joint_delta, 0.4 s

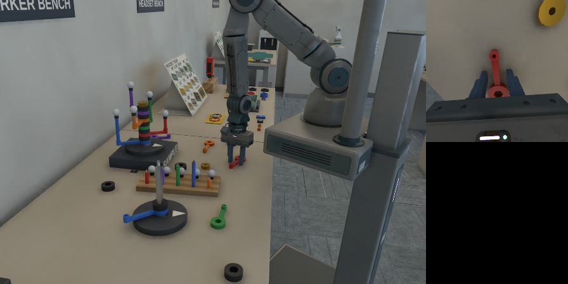R joints -43 47 -10 140 -48 -10 -17, 309 165 13, 0 0 -100, 98 18 0, 35. Torso joints 603. Base. Camera -360 1142 563, 58 -72 -37, -77 -63 3

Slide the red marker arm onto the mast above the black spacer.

R499500500500501500500465 B500500500
